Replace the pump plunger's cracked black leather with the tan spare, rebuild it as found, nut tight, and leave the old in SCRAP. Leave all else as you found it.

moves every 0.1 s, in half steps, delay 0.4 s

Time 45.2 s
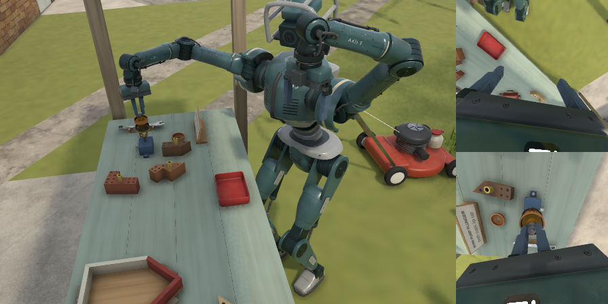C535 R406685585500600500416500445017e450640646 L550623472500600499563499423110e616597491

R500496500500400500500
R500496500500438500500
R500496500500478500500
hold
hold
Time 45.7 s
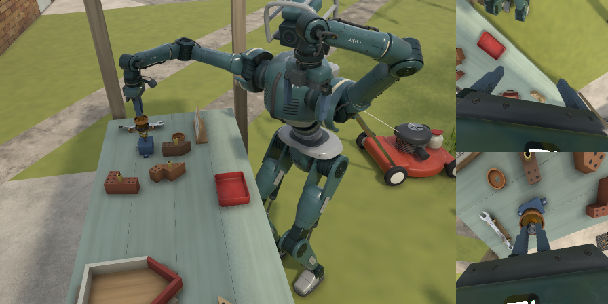C535 R406685585500600500492500400017e450641646 L550623472500600499563499423110e616597491

R500500500
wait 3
R500498500500500500510
R500496500500508500500
R500496500500546500500
R500500500500584500500
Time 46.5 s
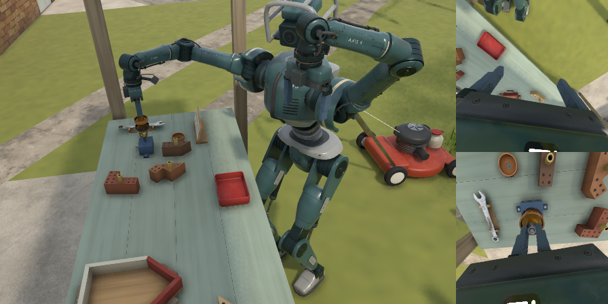C535 R406685585500600500529500404017e449641646 L550623472500600499563499423110e616597491

R500502500500602500500
R500500500500606500500
R502500501500606500500e502492501
R502500501500606500500
R500500500500608500500
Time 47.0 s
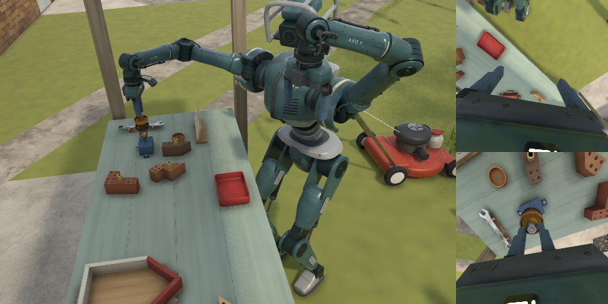C535 R406684585500600500487500401027e449641645 L550623472500600499563499423110e616597491

R498500499500608500500
R500502500500606500500
R500502500500606500500e502494501
R500500500500608500500
R500498500500608500500
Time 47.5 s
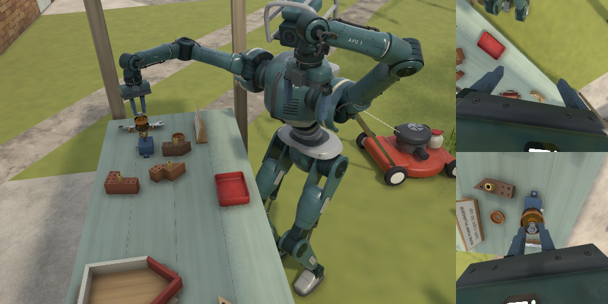C535 R406684585500600500414500449027e450640646 L550623472500600499563499423110e616597491

R500500500500608500500
R500502500500606500500e503492502
R500502500500606500500
R500498500500606500500
R500500500500608500500
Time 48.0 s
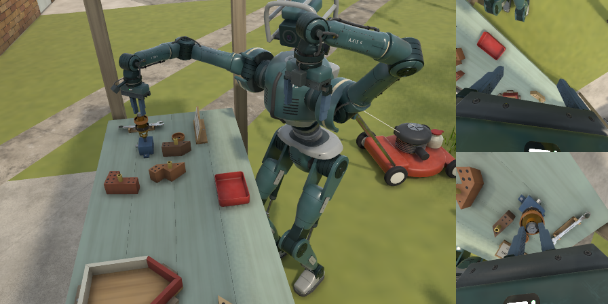C535 R406684585500600500411500546027e450639646 L550623472500600499563499423110e616597491

R500500500500608500500
R500500500500608500500e503490499
R500500500500606500500
R500500500500606500500
R500502500500608500500
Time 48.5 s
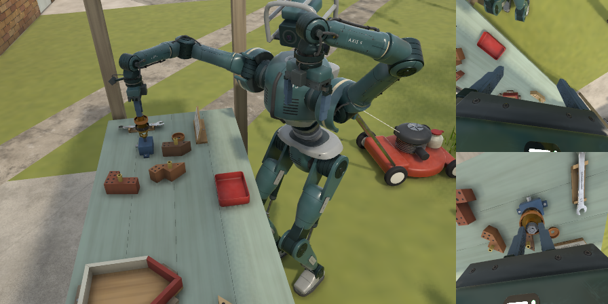C535 R406685585500600500501500600027e450638646 L550623472500600499563499423110e616597491

R500500500500608500500
R500500500500606500500
R500500500500606500500e503490499
R500500500500600500486
R500500500500562500500
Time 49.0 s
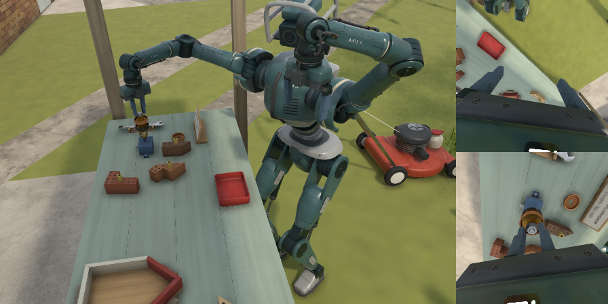C535 R406685585500600500579500561027e451637646 L550623472500600499563499423110e616597491

R500500500500514500500
R500500500500458500500
R500500500500416500500
R500500500500398500500
R500500500500394500500e500500500
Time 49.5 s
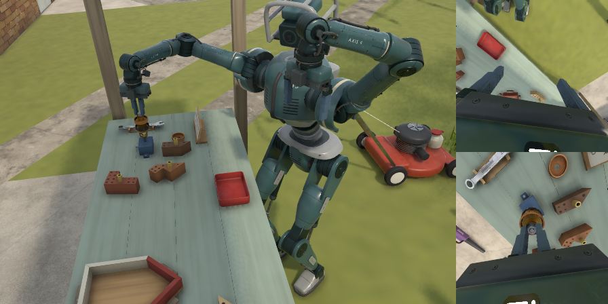C535 R406685585500600500598500478017e451636645 L550623472500600499563499423110e616597491

R500500500500392500500
R500498500500392500500
R500498500500392500500
R500498500500394500500
R500498500500394500500
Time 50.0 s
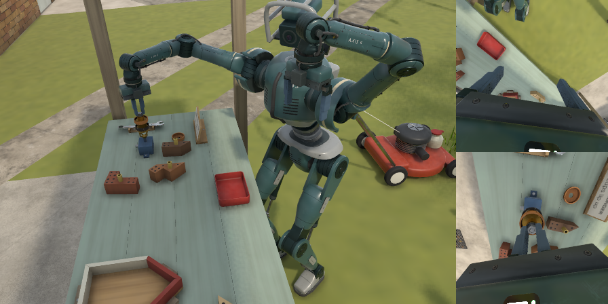C535 R406685585500600500583500556017e451637646 L550623472500600499563499423110e616597491

R500498500500392500500e500500500
R500498500500392500500
R500498500500392500500
R500498500500394500500
R500498500500394500500
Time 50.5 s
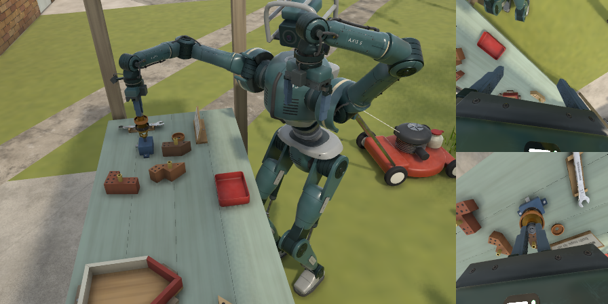C535 R406685585500600500497500600017e450638646 L550623472500600499563499423110e616597491

R500498500500392500500e502498501
R500498500500392500500
R500496500500392500500
R500496500500394500500
R500496500500394500500
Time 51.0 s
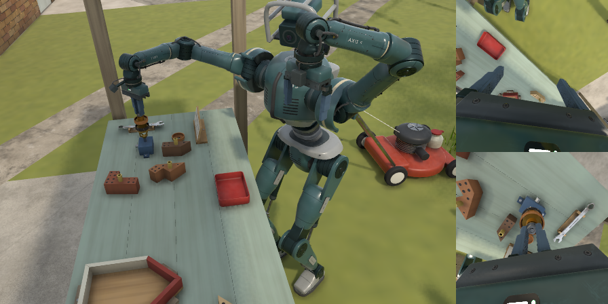C535 R406685585500600500414500550017e450640645 L550623472500600499563499423110e616597491

R500496500500392500500
R500496500500392500500e502498501
R500496500500394500500
R500496500500394500500
R500496500500392500500
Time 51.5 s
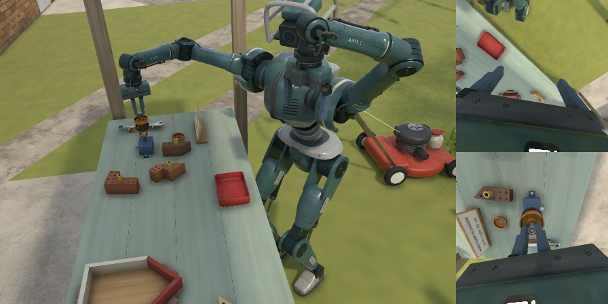C535 R406685585500600500411500454017e450641645 L550623472500600499563499423110e616597491

R500496500500392500500
R500496500500400500500e502496501
R500496500500438500500
R500496500500478500500
hold
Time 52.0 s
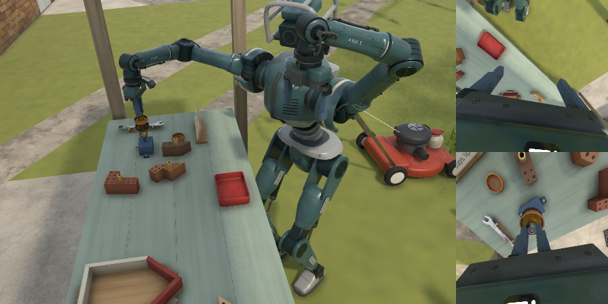C535 R406685585500600500492500400017e449641645 L550623472500600499563499423110e616597491

hold
R500500500
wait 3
R500498500500500500510
R500496500500508500500
R500496500500542500500
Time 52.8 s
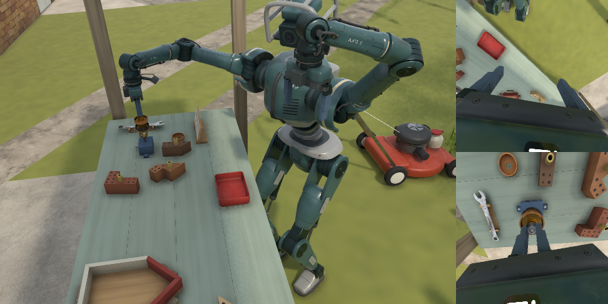C535 R406684585500600500529500404017e450641645 L550623472500600499563499423110e616597491

R502500501500578500500
R500500500500596500500
R500500500500602500500
R500500500500602500500e502494501
R500502500500600500500
R500500500500600500500
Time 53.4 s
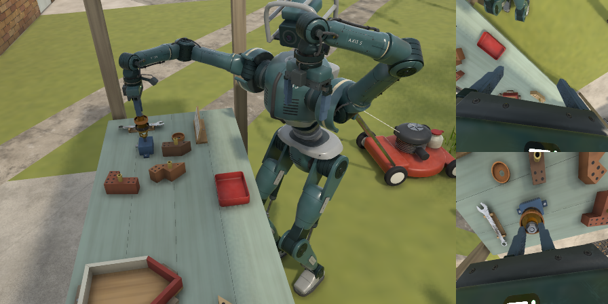C535 R406684585500600500499500400027e450641645 L550623472500600499563499423110e616597491

R500500500500602500500
R500500500500602500500e503492502
R500500500500602500500
R500500500500600500500
R500500500500600500500
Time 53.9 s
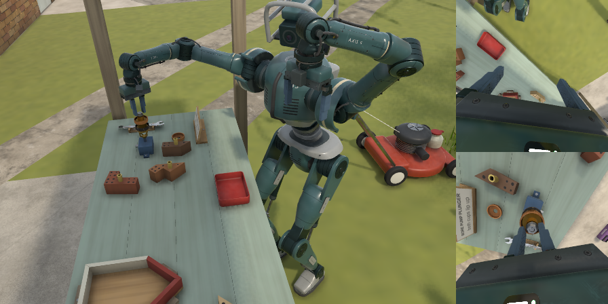C535 R406684585500600500418500443027e450640645 L550623472500600499563499423110e616597491

R500502500500602500500
R500500500500602500500e503492502
R500500500500600500500
R500500500500600500500
R500502500500602500500
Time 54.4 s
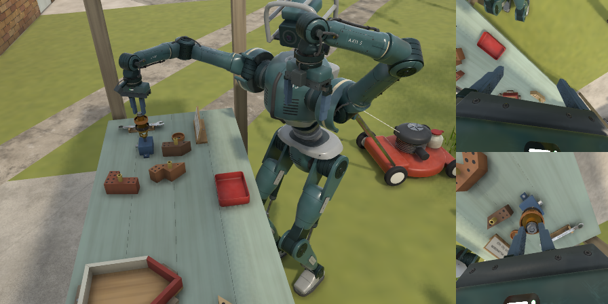C535 R406684585500600500403500525027e450639645 L550623472500600499563499423110e616597491

R500500500500602500500
R500500500500600500500e501492498
R500500500500600500500
R500500500500602500500
R500500500500594500486
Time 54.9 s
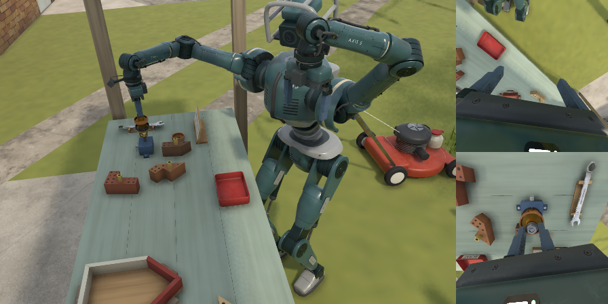C535 R406684585500600500473500596027e450638645 L550623472500600499563499423110e616597491

R500500500500558500500
R500500500500514500500
R500500500500460500500
R500500500500416500500e502498501
R500500500500398500495
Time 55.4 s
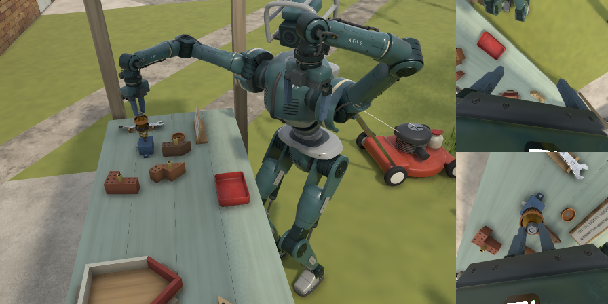C535 R406684585500600500561500579022e451637646 L550623472500600499563499423110e616597491

R500500500502394501500
R500500500500394500500
R500500500500394500500
R500500500500394500500
R500498500500394500500e500500500
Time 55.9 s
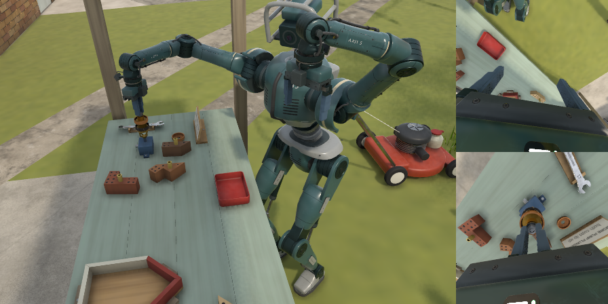C535 R406684585500600500523500597017e451637645 L550623472500600499563499423110e616597491

R500498500500394500500
R500498500500394500500
R500498500500394500500
R500498500500394500500
R500498500500394500500e502498501
